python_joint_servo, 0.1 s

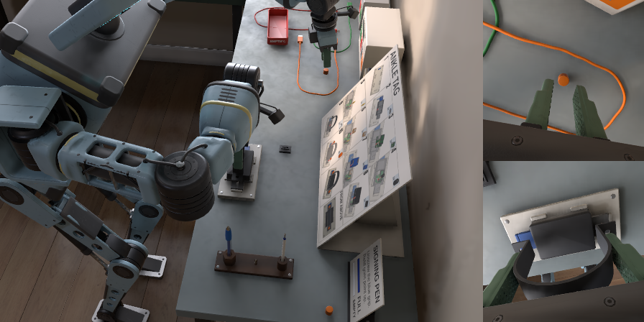R joints 126 20 -92 108 96 -89 -96, 432 -31 88, -1 0 -100, 7 -100 0, 94. L joints 121 55 -93 83 85 -82 44, 599 400 50, 13 4 -99, 27 -96 0, 25. Torso joints 359. Base. Camera 616 -924 1054, -13 66 -74, 98 20 0
right.servo_j([2.202, 0.345, -1.600, 1.887, 1.669, -1.549, -1.669])
right.gripper.move(0.094)
left.servo_j([2.107, 0.968, -1.617, 1.457, 1.478, -1.429, 0.767])
left.gripper.move(0.025)
torso.move(0.359)
base.move(0.000, 0.000, 0.000)

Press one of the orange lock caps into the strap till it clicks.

right.servo_j([2.217, 0.345, -1.591, 1.890, 1.677, -1.557, -1.665])
right.gripper.move(0.090)
left.servo_j([2.133, 0.972, -1.616, 1.465, 1.485, -1.445, 0.768])
torso.move(0.350)
